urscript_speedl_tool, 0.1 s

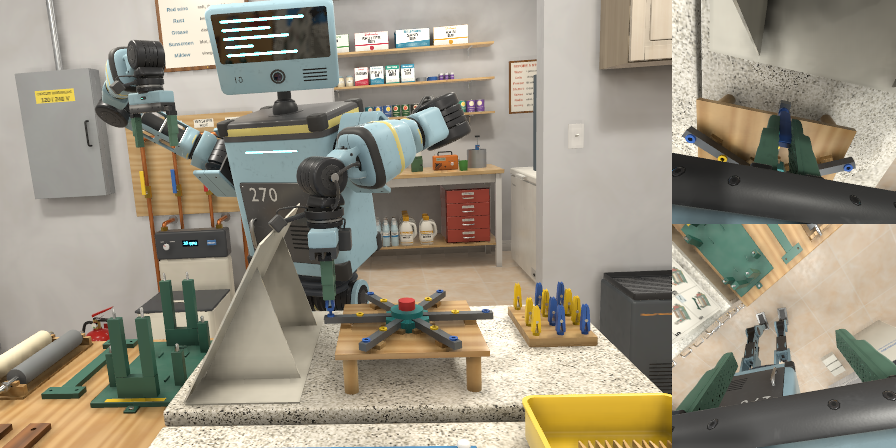R -450 19 1374, 0 100 0, -87 0 50, 110. L -31 298 947, 0 100 0, 9 0 100, 11. Base. Camera 1336, -1 18 98, 100 6 0

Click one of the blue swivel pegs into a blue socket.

speedl(in_tool([0.000, 0.000, 0.000, 0.00, 0.00, 0.00]), a=5) # right
rq_move(0) # right
speedl(in_tool([-0.002, -0.002, 0.036, 0.00, 0.00, 0.00]), a=5) # left
rq_move(254) # left
set_base([0.000, 0.000, 0.00])
